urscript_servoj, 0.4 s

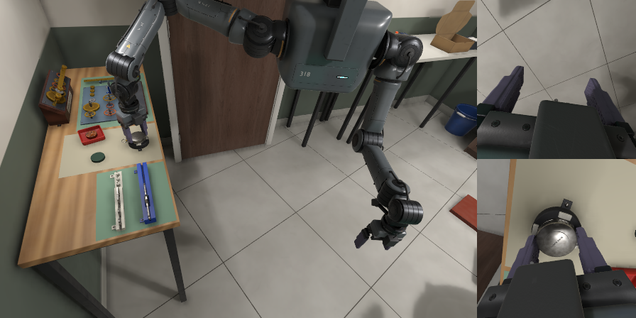R joints 50 115 -88 99 -54 11 27, 160 -687 889, 0 0 -100, 77 -64 0, 58. L joints 14 -1 -5 88 2 -101 4, 510 206 770, 0 0 -100, 0 -100 0, 94. Torso joints 417. Camera 926 -332 1566, -70 5 -71, -1 100 9
servoj([0.8749, 2.0067, -1.5283, 1.7300, -0.9349, 0.1839, 0.4781]) # right
rq_move(99) # right
servoj([0.2401, -0.0166, -0.0913, 1.5273, 0.0297, -1.7678, 0.0635]) # left
rq_move(0) # left
set_torso([0.417])

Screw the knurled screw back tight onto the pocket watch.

servoj([0.9944, 2.0035, -1.5872, 1.7212, -0.9950, 0.1508, 1.3050]) # right
rq_move(126) # right
